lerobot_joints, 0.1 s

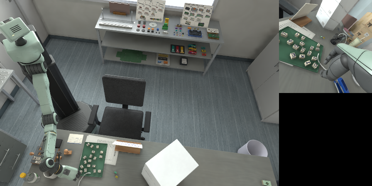R joints 20 44 59 31 -82 -58, 776 -131 83, 1 -1 -100, 78 63 0, 13, tips 19 33 149, 20 79 150, 8 52 89, -13 48 80. Torso joints 578. Base. Camera 1165 103 1500, -43 35 -84, 57 82 5
{"j1.pos": 19.9, "j2.pos": 43.7, "j3.pos": 58.8, "j4.pos": 31.1, "j5.pos": -82.2, "j6.pos": -57.8, "grip.pos": 12, "thumb_x.pos": 19.4, "thumb_y.pos": 33.2, "thumb_z.pos": 148.7, "index_x.pos": 20.4, "index_y.pos": 79.0, "index_z.pos": 150.4, "middle_x.pos": 8.2, "middle_y.pos": 52.1, "middle_z.pos": 89.2, "ring_x.pos": -13.4, "ring_y.pos": 48.2, "ring_z.pos": 79.7, "t1.pos": 578.0, "forward.pos": 0.0, "left.pos": 0.0, "turn_left.pos": 0.0}

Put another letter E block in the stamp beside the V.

{"j1.pos": 19.5, "j2.pos": 47.1, "j3.pos": 52.3, "j4.pos": 35.5, "j5.pos": -89.6, "j6.pos": -73.7, "grip.pos": 12, "thumb_x.pos": 19.6, "thumb_y.pos": 33.0, "thumb_z.pos": 148.7, "index_x.pos": 20.3, "index_y.pos": 79.0, "index_z.pos": 150.4, "middle_x.pos": 7.4, "middle_y.pos": 52.3, "middle_z.pos": 89.0, "ring_x.pos": -13.4, "ring_y.pos": 48.2, "ring_z.pos": 79.8, "t1.pos": 577.9, "forward.pos": 0.0, "left.pos": 0.0, "turn_left.pos": 0.0}
